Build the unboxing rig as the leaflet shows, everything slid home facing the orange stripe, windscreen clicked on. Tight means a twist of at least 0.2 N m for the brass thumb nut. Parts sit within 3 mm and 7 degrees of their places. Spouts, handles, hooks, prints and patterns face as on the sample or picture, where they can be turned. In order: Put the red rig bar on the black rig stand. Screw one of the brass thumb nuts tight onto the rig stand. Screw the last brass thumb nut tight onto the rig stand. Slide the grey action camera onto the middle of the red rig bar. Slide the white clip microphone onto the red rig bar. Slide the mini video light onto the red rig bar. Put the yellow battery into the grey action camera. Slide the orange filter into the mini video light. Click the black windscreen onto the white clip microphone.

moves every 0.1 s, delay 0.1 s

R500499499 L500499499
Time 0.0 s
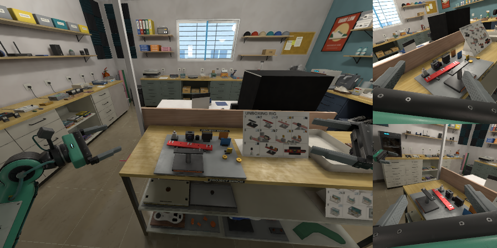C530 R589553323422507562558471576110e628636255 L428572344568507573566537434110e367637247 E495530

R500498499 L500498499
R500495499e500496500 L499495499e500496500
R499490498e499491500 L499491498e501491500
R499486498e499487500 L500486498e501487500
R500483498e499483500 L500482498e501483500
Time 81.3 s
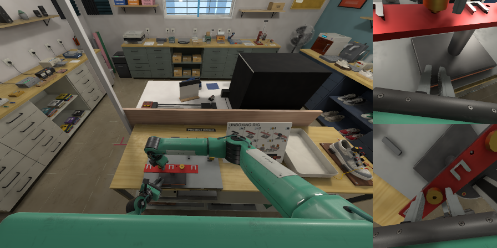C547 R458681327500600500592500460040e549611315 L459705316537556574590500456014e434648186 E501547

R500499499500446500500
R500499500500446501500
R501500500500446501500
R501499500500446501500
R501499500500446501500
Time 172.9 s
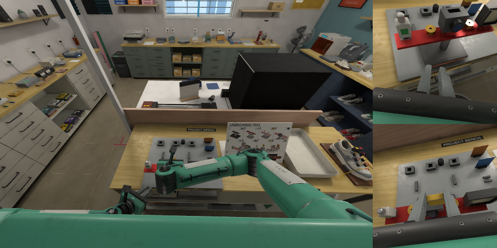C547 R476652325502566575600500498031e566625305 L450674294535564568589500454014e347602250 E501547

R493511494
R499507497
R501502499
L501499499
hold
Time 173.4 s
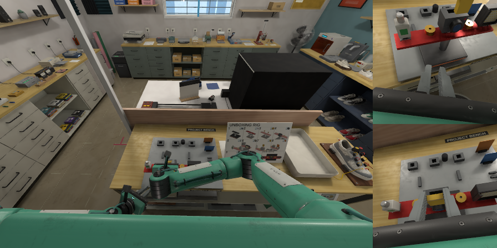C547 R474656324501566575600500498031e564626304 L450674294535564568589500454014e346602250 E501547

hold
R501499501
R501499503
R501500507501501500500
R501501510501501501500
R500502510501501501500
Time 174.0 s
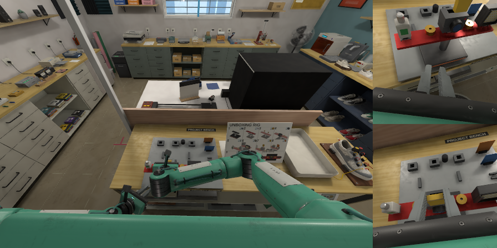C547 R474656327502566575600500497031e564626304 L450674294535564568589500454014e346602250 E501547

R501504508
R501504505
R501503502
R501501500
R501501499
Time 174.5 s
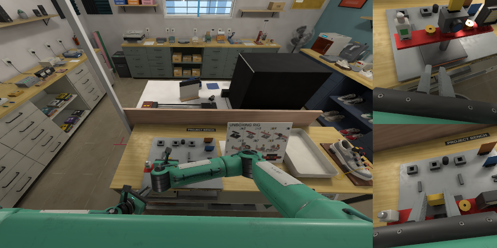C547 R474658330502565576600501497031e565626304 L450674294535564568589500454014e346602250 E501547

R501501499
R501501499
R501502499
R501503499
R501505499
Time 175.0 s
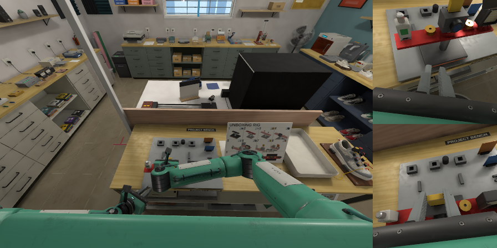C547 R474659330502565576600501497031e565626304 L450674294535564568589500454014e346602250 E501547

R501508499
R501510499
R501512499
R501514499
R502514499
